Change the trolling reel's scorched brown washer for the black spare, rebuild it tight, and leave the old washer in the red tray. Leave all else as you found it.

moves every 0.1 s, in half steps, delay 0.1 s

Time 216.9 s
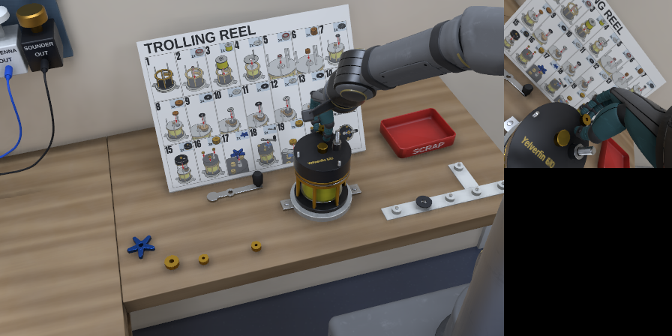C544 R524673450500600498495502600022t513522605i520556605m505556605e571583375

R501492506504644499500
R500496502504646499500
R500498502502646498500
R500500500500644498500i500498500
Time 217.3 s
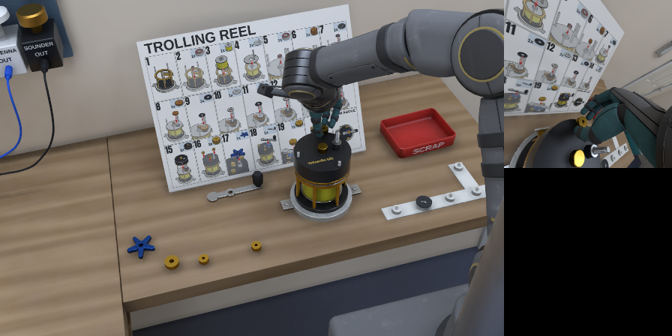C544 R524672451499600500570501571022t513522604i520556605m505556605e559589383

R500500498500644498500t500504501i500495500m500496501e431592565
R499502496500642498500i500494500
R501502496498610498500t500504500i500494500m500496500
R502502498498566498500t500506500i500496500m500495500
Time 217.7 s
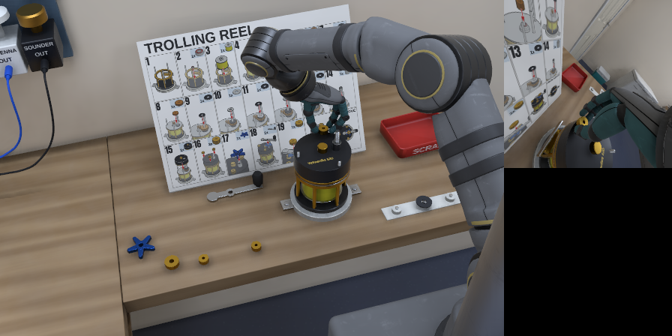C544 R524672451499600501600501507016t513525605i520552606m505553606e551600390

Rt500505498i500498499m500498499
Rt501510497i499497498m500496498
Rt502514495i499495497m500495497
hold
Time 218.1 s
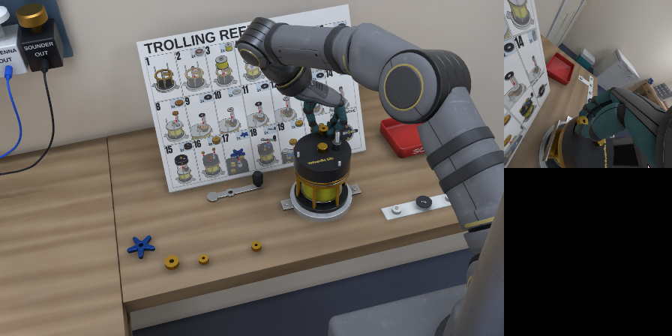C544 R524672451500600500599500488011t513527604i520550605m505551605e547607394

R502498500500486500500t501514495i499494498m500494497
R502498500500448500500
R502498500500406500500t501513496m500495498
R502496500500378500500t501511496e557412451
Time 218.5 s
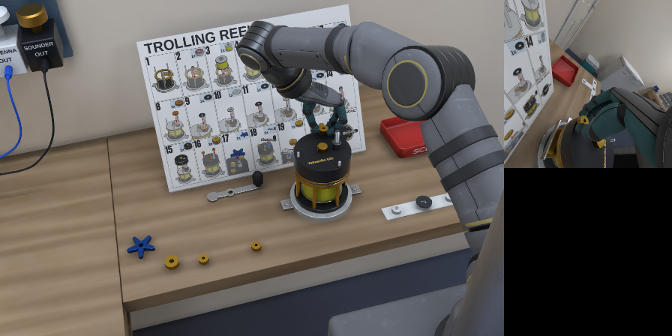C544 R523672451500600500599500512011t513528604i520550605m505551605e549602391

R504496499500366500500t501511497i498495499
R502496500500364500500t501513496i498494498
R502498500500364500500t501514496
R502498500500364500500t501515495e568442441
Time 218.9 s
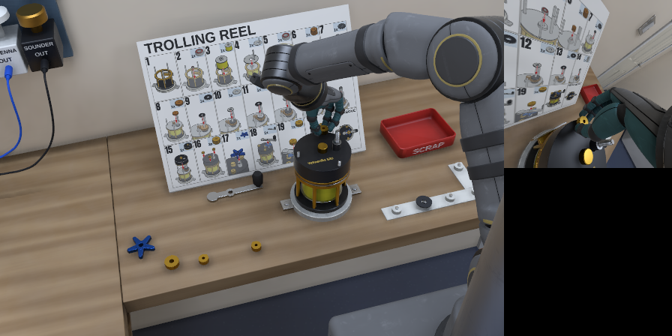C544 R524672451500600500562500578011t514527604i520550605m505551605e560588381

R502498500500364502500
R502498500500366502500t500514495
R502500500500372502500
R502500500500380500500e599518511
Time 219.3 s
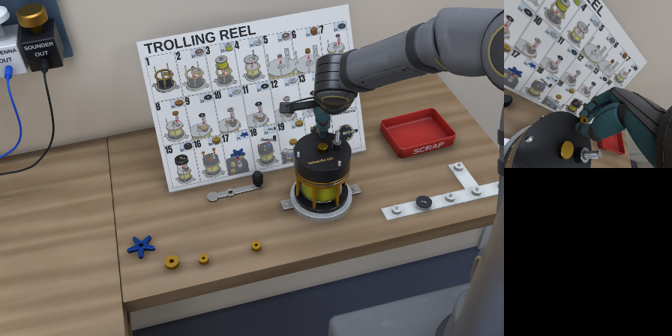C544 R524672450501600499498501600011t514528604i520551605m506551605e568583375

R502500502500388502500
R503498504500394502500t500511496i499492497m499493497
R503496504501394504500
R501496504499386504500
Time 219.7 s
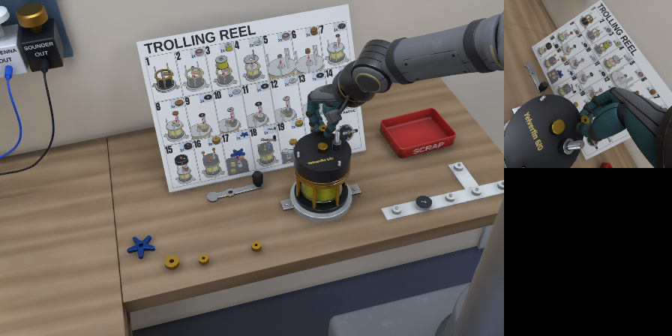C544 R524672450502600500432501573010t513528604i520550605m505552605e593594382

R503496504499378504500
R503496504498370502500
R503496504498366502500e474634571
R500498502498364502500
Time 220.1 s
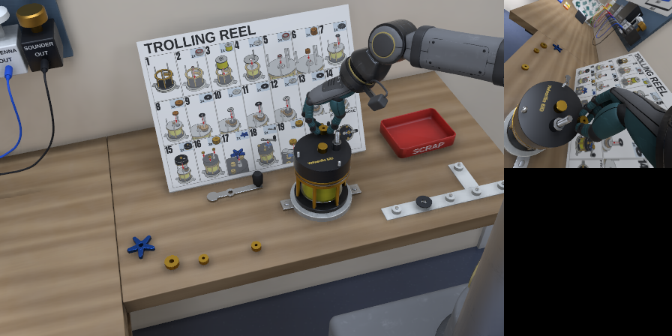C544 R524672451502600501400502509011t514527604i520550605m505551604e602620393

R500498502496364503500
R500498502496364501500
R500498500498376500500t498513496m500495498
R500498498498414500500
